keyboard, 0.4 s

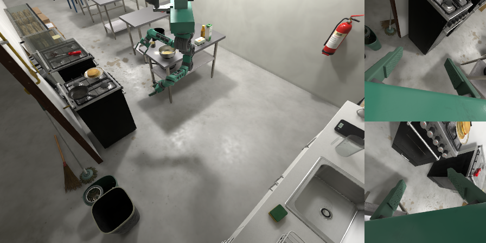R -520 1112 1909, -63 73 -27, -75 -66 -2, 104. L -304 1108 1219, -75 63 21, 22 -6 97, 104. Base. Camera 2154, -2 79 61, 100 2 0

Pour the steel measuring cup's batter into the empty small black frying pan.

R> a1 f11 w65 i23 q15 j1
